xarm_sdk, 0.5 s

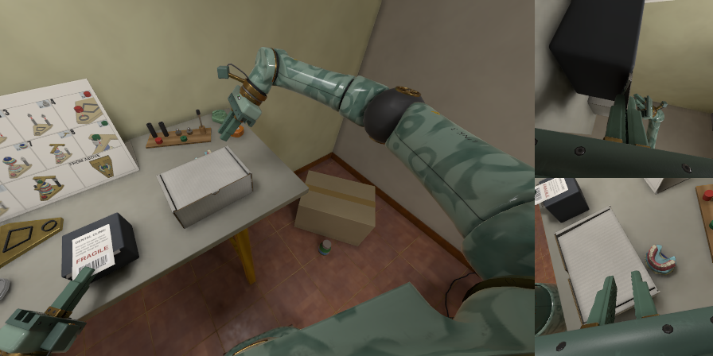R 616 -58 176, -1 67 -74, 100 1 0, 20. L 371 289 77, 86 -51 0, 0 0 100, 0. Base. Camera 140 -25 519, 62 -21 -76, -32 -95 0
right.set_servo_cartesian([615.8, -58.4, 176.5, -179.6, -41.9, 90.6])
right.set_gripper_position(156)
left.set_servo_cartesian([370.7, 288.6, 77.1, 90.2, 0.1, 59.1])
left.set_gripper_position(2)
base.move(0.0, 0.0, 0.0)

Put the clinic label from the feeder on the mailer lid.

right.set_servo_cartesian([615.8, -58.4, 176.3, -179.6, -41.9, 90.5])
left.set_servo_cartesian([371.4, 286.1, 104.5, 90.2, 0.0, 59.1])
left.set_gripper_position(0)
base.move(0.1, -0.1, 0.0)
